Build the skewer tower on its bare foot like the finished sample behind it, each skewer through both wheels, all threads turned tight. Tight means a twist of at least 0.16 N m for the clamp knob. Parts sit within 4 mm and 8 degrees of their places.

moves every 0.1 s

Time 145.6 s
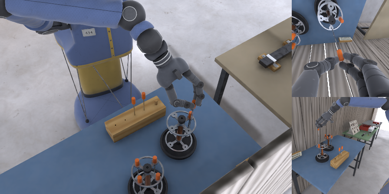C553 R537708399556577469575469558004t500486677i515516678m485507677e381641455

R502502504
R501503502
R500504501
R500505501
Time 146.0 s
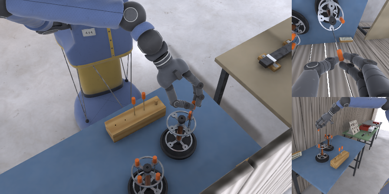C553 R537710399555577467575470558004t500486677i515516678m485507677e382641455

R501505502
R501504502
R501502502
hold
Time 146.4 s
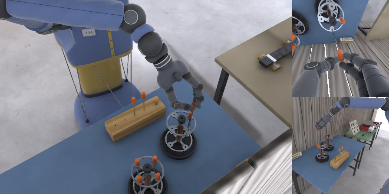C553 R537712399555577467575470558004t500486677i515516678m485507677e382642454

hold
hold
R501510502
R501521502e502508492
R500529501e502510491
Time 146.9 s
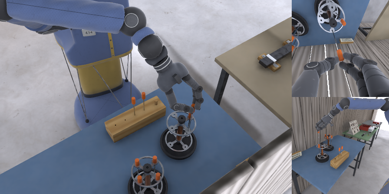C553 R538716400555577467575470558004t500486677i515516678m485507677e382643453

R500529501
R500530502
R500530501
R500532501e504513488
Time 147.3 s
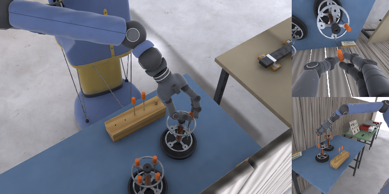C553 R537730399555577467575470559004t500486677i515516678m485507677e382648448

R501530501
R501525502
R500519502
R500509502
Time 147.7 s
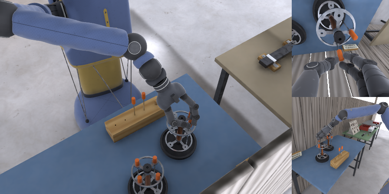C553 R537741399556577467575470558004t500486677i515516678m485507677e383653445

R500502502500500501500
hold
hold
hold
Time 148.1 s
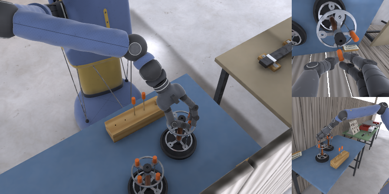C553 R537742399555577467576471558004t500486677i515516678m485507677e383653445

R501500501
R501501502
R501503502
R500503502
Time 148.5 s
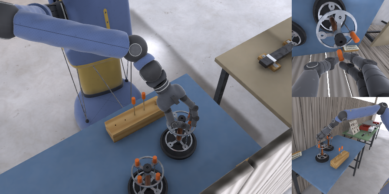C553 R537743400555577468576471558004t500486677i515516678m485507677e383653444

R500504501
R500504501
R501504501
R501503502
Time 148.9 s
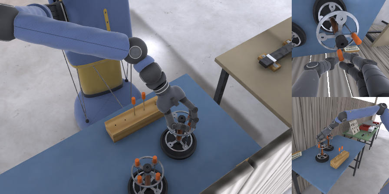C553 R537745399555577468576471558004t500486677i515516678m485507677e383654444

R501503502e502502499
R500504502
R500504502
R500504501
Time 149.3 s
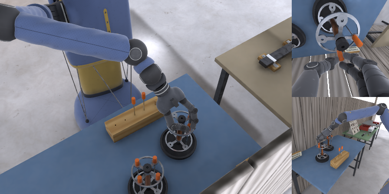C553 R537748400555577468576471558004t500486677i515516678m485507677e384655443

R501504501
R501504501
hold
hold
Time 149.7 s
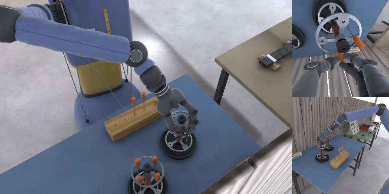C553 R537749399555577468576471558004t500485677i515516678m485507677e384656443

hold
Rt500501499i500497499
Rt500501500i500499500
Rt500499500i500502500m500502500
Rt500497500i500503500m500503500
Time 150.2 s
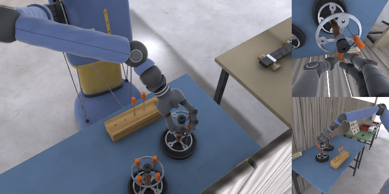C553 R537749399555577468576471558005t500485677i515517678m485507677e384656443

Rt500496500i500504500m500505500
Rt500496500i500504500m500505500
Rt500497500i500501500m500508501
Ri500499500m500507501
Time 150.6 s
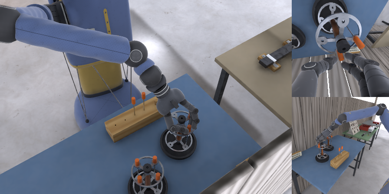C553 R537749399555577468576471558014t500480677i515521678m485513677e384656443

hold
Rm500503501
R499493504t500498500i500501500m500504501
R498483509
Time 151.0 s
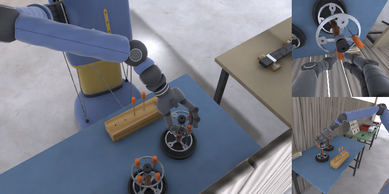C553 R537748400555577468576471558018t500479677i515520678m485519678e384655443

R491477515500499500500e488489508
R480479521500498500500m500501500e476488508
R467486526500496500500e463492505
R459493528500495500500e454496502
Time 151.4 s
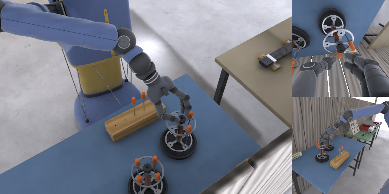C553 R527740409556577469573471561021t500478677i515521678m485521678e373650447

R454498530500494501500t500499500i500501500m500501500e450499502
R453499531500494501500e448501504
R452500532501494501500e447503506
R452499531501494501500e446504507
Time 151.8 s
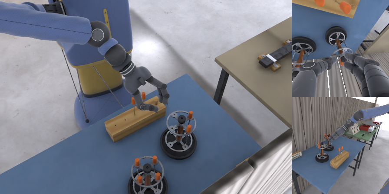C553 R506740422559577474568471567022t500477677i515522678m485522678e351649450

R452499531501494501500e446506508
R452499531500494501500e446508510
R457501528501494501500e451510509
R465504523501495501500e460511507
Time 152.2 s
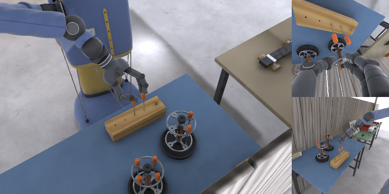C553 R489740433560577478563471572022t500477677i515522678m485522678e329651455

R478510516501497501500
R492516508
R501514503500499501500
R503507501
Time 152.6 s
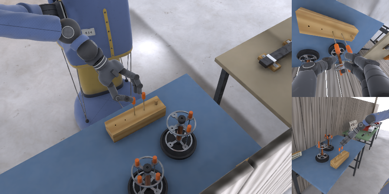C553 R483746437560577480561471574022t500477677i515522678m485522678e324655454

hold
hold
hold
hold
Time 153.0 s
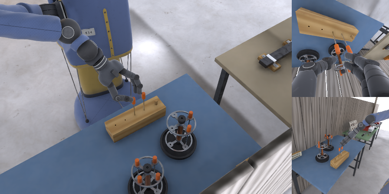C553 R483746437560577480561471574022t500477677i515522678m485522678e324655454

hold
R501499501
hold
hold
R501505501
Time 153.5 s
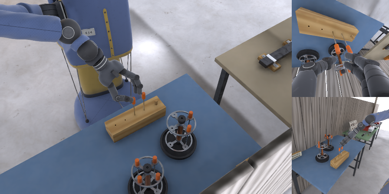C553 R483746437560577480561471574022t500477677i515522678m485522678e325655454

R500512501
R500515501e499508493
R500513500e499507495
R500507501e498505496
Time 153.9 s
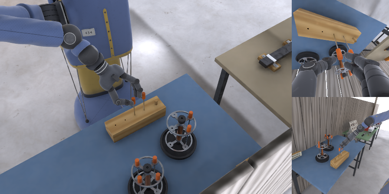C553 R483752436560577480561471574022t500477677i515522678m485522678e325657452

R500502502e497504498
Re497503499
R500499502500500500500t500505500i500495500m500495500
Rt500506500i500494500m500494500
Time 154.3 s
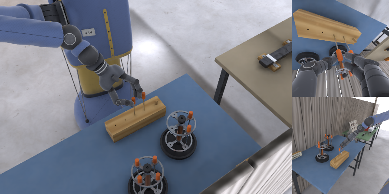C553 R483752436561577480561471574018t500479677i515520678m485520678e325658451

R501499501i500494500
Rt500506500i500494500m500494500
Rt500506500i500494500m500494500
Rt500501500i500499500m500494500
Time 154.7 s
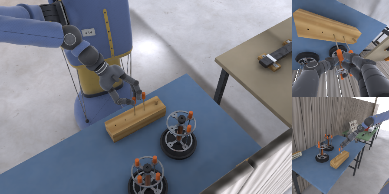C553 R483753436561577480561471574008t500484677i515516679m485514679e325658451

Ri500499499m500494500
Rt500504498i500495498m500499499
Rt500508498i500493498m500498499
Rt500510496i500491497m500497497
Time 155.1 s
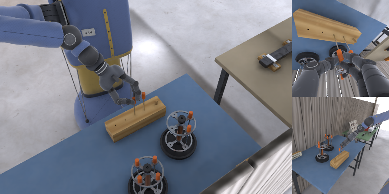C553 R483753436561577480561471574005t500485677i515516679m485509678e325658451

R501497501t500510496i500490497m500496498
R500487501
R500475501t500508497i500489496e493493509
R500467502e492489512
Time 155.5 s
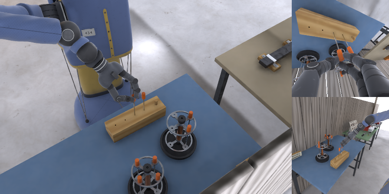C553 R483748436561577480561471574002t500486677i515516679m485506676e324656453

R501464502e493489512
R501467501e493492510
R501472500e494494509
R500483500e496498505
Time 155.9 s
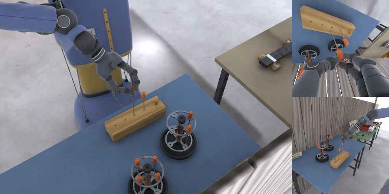C553 R483734436561577480561471574002t500487677i515516679m485506676e322651458

Re497500501
hold
hold
R508491496
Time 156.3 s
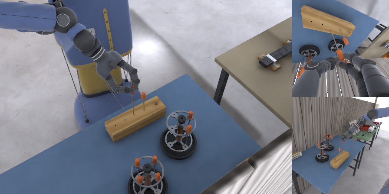C553 R483733436560577480561471574002t500487677i515516679m485506676e322651459

R515481490500499500500t500506498i500491497m500501501
R523472483501498500500
R528468478501498499500t500505498e521494497
R532467474500498499500m500501500e525492497
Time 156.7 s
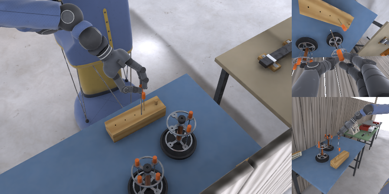C553 R493721427561577483559470575003t500486677i515516679m485507677e329648458

R534469472500498499500e530494495
R536472471501498499500i500492497e533496492
R537475469501498499500t500505498e535498491
R537476469500498499500e537499491
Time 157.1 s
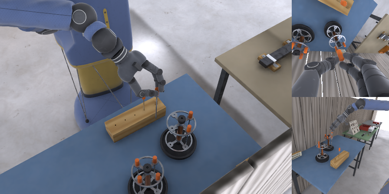C553 R508710414562577487556468577003t500486677i515516679m485507677e344645456

R537477470500498499500e538500492
R533482474500498499500e535501492
R527489478e528503492
R516500487499499499500e516506492
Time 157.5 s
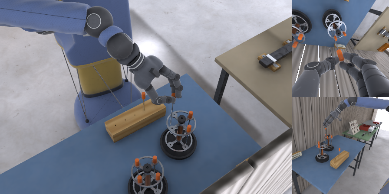C553 R521704402563577489554468578003t500486677i515516679m485507677e359644453

R507510496e504508492
R501509501
hold
hold
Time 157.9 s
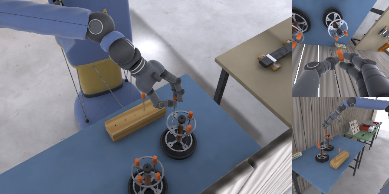C553 R521707402563577489553468578003t500486677i515516679m485507677e360646451

hold
hold
hold
R501500502
R501501502501500500500
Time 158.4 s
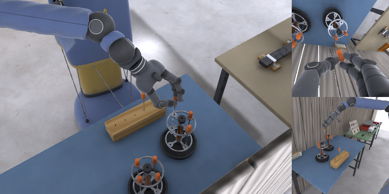C553 R522707402563577489553468578003t500486677i515516679m485507677e361646451

R502503502502500500500
R501504501
R501505502
R500504502
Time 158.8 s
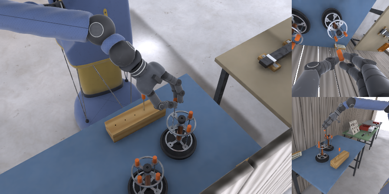C553 R522710402563577490553466578003t500486677i515516679m485507677e361647450

R501504502
R501504502
R501504502
hold
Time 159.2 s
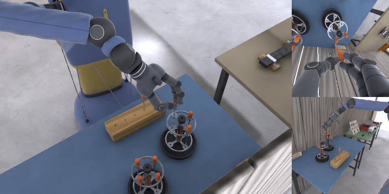C553 R522712402563577490553466578003t500486677i515516679m485507677e360648449

hold
hold
hold
R500509501
R500521501e498510492
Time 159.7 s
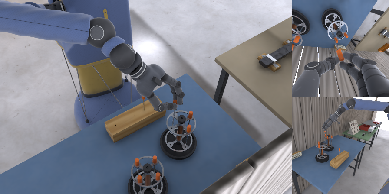C553 R522712402563577490553466578003t500486677i515516679m485507677e360649448

R500529501e498512490
R500530501e498513489
R500531502e498515488
R500530502e499515488
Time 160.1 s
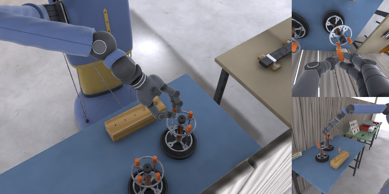C553 R522725402563577490553466578003t500486677i515516679m485507677e360653445

R500530501e500515489
R501530501e500515489
R501525502e501513490
R501518502e500510492
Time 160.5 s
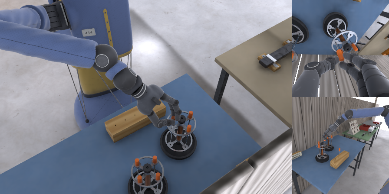C553 R522739402563577490553466578003t500486677i515516679m485507677e360658441

R500510502e500507495
hold
hold
hold
hold
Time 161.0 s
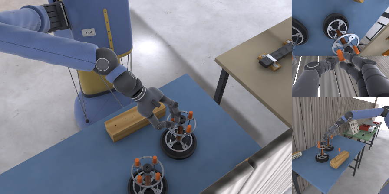C553 R522742402564577490553466578003t500486677i515516679m485507677e360660440

R501500501
R501501501
R501502502
R501503502t500504498i500491496
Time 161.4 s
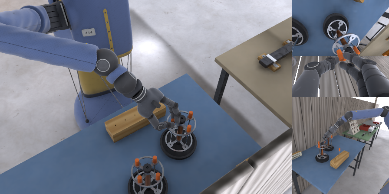C553 R522743402563577490553466578003t500486677i515516679m485507677e360660440

R500504502
R500504501
R501504501
R501504501
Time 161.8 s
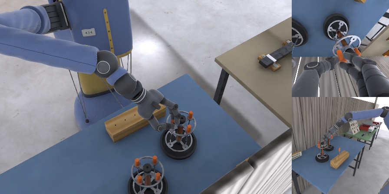C553 R522745402564577490553466578003t500486676i515516679m485507677e360661439

R500498502
hold
hold
hold
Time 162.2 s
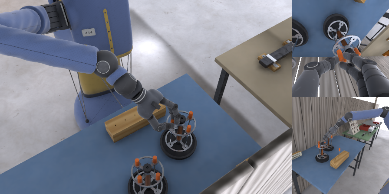C553 R521745402563577490553466578003t500486676i515516679m485507677e360661439

R501499501
hold
R501498502
R501494502
R501490502
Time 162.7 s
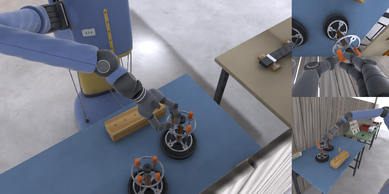C553 R522744402563577490553466578003t500486676i515516679m485507677e360661439

R501491501
hold
hold
hold
R500500502498500499500
